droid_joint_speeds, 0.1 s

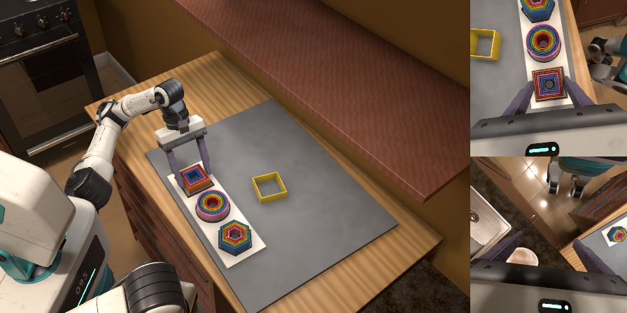R joints 159 9 -139 59 -21 109 -149, 418 -139 1173, 0 0 -100, 0 100 0, 128. L joints 122 108 -81 125 -64 108 -21, 272 406 946, 26 -27 -93, -73 -69 0, 76. Torso joints 211. Base. Camera 553 -322 1911, -14 64 -75, 98 21 0

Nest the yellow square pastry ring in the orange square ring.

[0.00, 0.00, 0.00, 0.01, 0.00, 0.00, 0.00, 0.00, 0.03, -0.15, 0.16, -0.12, 0.11, 0.14, 0.11, 0.36, 0.001, 0.000, 0.000, 0.00]
